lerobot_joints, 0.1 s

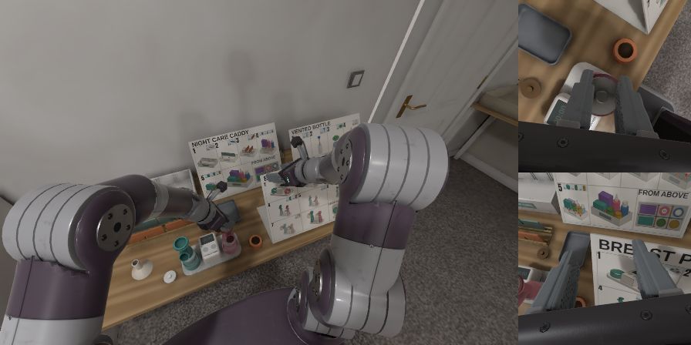R joints 33 -7 27 123 89 38 51, 443 -273 317, 73 26 -63, 34 -94 1, 58. L joints -28 11 32 103 57 22 86, 399 -70 201, 15 -44 -88, -94 -33 1, 26. Torso joints 753. Base. Camera 17 -32 811, 65 -26 -71, -38 -93 0
{"right_j1.pos": 32.8, "right_j2.pos": -6.9, "right_j3.pos": 26.6, "right_j4.pos": 122.6, "right_j5.pos": 88.8, "right_j6.pos": 37.8, "right_j7.pos": 51.3, "right_grip.pos": 62, "left_j1.pos": -27.8, "left_j2.pos": 10.9, "left_j3.pos": 32.2, "left_j4.pos": 103.3, "left_j5.pos": 57.4, "left_j6.pos": 22.4, "left_j7.pos": 85.6, "left_grip.pos": 28, "t1.pos": 753.3, "forward.pos": 0.0, "left.pos": 0.0, "turn_left.pos": 0.0}

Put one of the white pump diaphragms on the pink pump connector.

{"right_j1.pos": 32.8, "right_j2.pos": -7.0, "right_j3.pos": 26.7, "right_j4.pos": 122.6, "right_j5.pos": 88.9, "right_j6.pos": 37.8, "right_j7.pos": 51.3, "right_grip.pos": 62, "left_j1.pos": -27.4, "left_j2.pos": 9.6, "left_j3.pos": 29.9, "left_j4.pos": 105.1, "left_j5.pos": 54.7, "left_j6.pos": 23.3, "left_j7.pos": 88.1, "left_grip.pos": 28, "t1.pos": 753.4, "forward.pos": 0.0, "left.pos": 0.1, "turn_left.pos": 0.0}
